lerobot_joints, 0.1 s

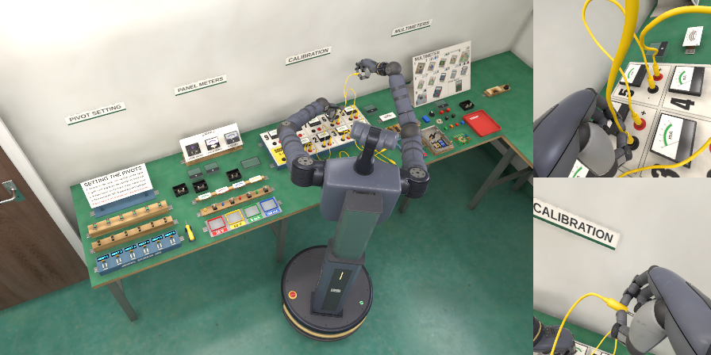R joints 77 7 -31 57 56 -68 5, 741 -9 391, 13 43 -89, 85 43 32, 0, tips 18 36 106, 19 55 107, 6 45 63, -10 43 56, -22 41 51. L joints 72 20 -83 55 73 -41 27, 716 66 85, -6 -24 -97, -97 26 -1, 0, tips 17 -36 106, 19 -52 108, 7 -44 64, -10 -42 57, -22 -41 52. Torso joints 719. Base. Camera -1039 291 1851, 59 5 -80, 11 -99 2
{"right_j1.pos": 77.4, "right_j2.pos": 6.7, "right_j3.pos": -31.1, "right_j4.pos": 56.6, "right_j5.pos": 56.5, "right_j6.pos": -68.1, "right_j7.pos": 5.1, "right_grip.pos": 0, "right_thumb_x.pos": 17.7, "right_thumb_y.pos": 35.6, "right_thumb_z.pos": 105.7, "right_index_x.pos": 18.8, "right_index_y.pos": 55.2, "right_index_z.pos": 107.1, "right_middle_x.pos": 6.3, "right_middle_y.pos": 45.0, "right_middle_z.pos": 62.8, "right_ring_x.pos": -9.7, "right_ring_y.pos": 43.0, "right_ring_z.pos": 55.6, "right_little_x.pos": -21.6, "right_little_y.pos": 41.3, "right_little_z.pos": 51.0, "left_j1.pos": 72.0, "left_j2.pos": 19.6, "left_j3.pos": -83.3, "left_j4.pos": 55.4, "left_j5.pos": 72.9, "left_j6.pos": -41.4, "left_j7.pos": 27.1, "left_grip.pos": 0, "left_thumb_x.pos": 16.8, "left_thumb_y.pos": -36.0, "left_thumb_z.pos": 105.8, "left_index_x.pos": 19.0, "left_index_y.pos": -52.2, "left_index_z.pos": 108.1, "left_middle_x.pos": 6.8, "left_middle_y.pos": -44.3, "left_middle_z.pos": 63.5, "left_ring_x.pos": -10.2, "left_ring_y.pos": -41.7, "left_ring_z.pos": 56.7, "left_little_x.pos": -21.7, "left_little_y.pos": -41.3, "left_little_z.pos": 51.9, "t1.pos": 718.6, "forward.pos": 0.0, "left.pos": 0.0, "turn_left.pos": 0.0}

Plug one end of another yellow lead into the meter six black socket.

{"right_j1.pos": 77.5, "right_j2.pos": 6.6, "right_j3.pos": -31.1, "right_j4.pos": 55.9, "right_j5.pos": 56.6, "right_j6.pos": -68.0, "right_j7.pos": 4.7, "right_grip.pos": 0, "right_thumb_x.pos": 21.0, "right_thumb_y.pos": 54.8, "right_thumb_z.pos": 95.5, "right_index_x.pos": 23.7, "right_index_y.pos": 35.5, "right_index_z.pos": 90.8, "right_middle_x.pos": 6.3, "right_middle_y.pos": 44.5, "right_middle_z.pos": 63.4, "right_ring_x.pos": -9.8, "right_ring_y.pos": 43.2, "right_ring_z.pos": 55.2, "right_little_x.pos": -20.9, "right_little_y.pos": 40.5, "right_little_z.pos": 51.8, "left_j1.pos": 71.0, "left_j2.pos": 18.9, "left_j3.pos": -83.4, "left_j4.pos": 53.9, "left_j5.pos": 72.9, "left_j6.pos": -40.7, "left_j7.pos": 26.2, "left_grip.pos": 0, "left_thumb_x.pos": 17.8, "left_thumb_y.pos": -43.0, "left_thumb_z.pos": 103.8, "left_index_x.pos": 20.8, "left_index_y.pos": -46.1, "left_index_z.pos": 105.3, "left_middle_x.pos": 6.8, "left_middle_y.pos": -44.6, "left_middle_z.pos": 63.3, "left_ring_x.pos": -9.7, "left_ring_y.pos": -43.0, "left_ring_z.pos": 56.6, "left_little_x.pos": -21.3, "left_little_y.pos": -41.3, "left_little_z.pos": 51.8, "t1.pos": 718.3, "forward.pos": 0.0, "left.pos": 0.0, "turn_left.pos": 0.0}
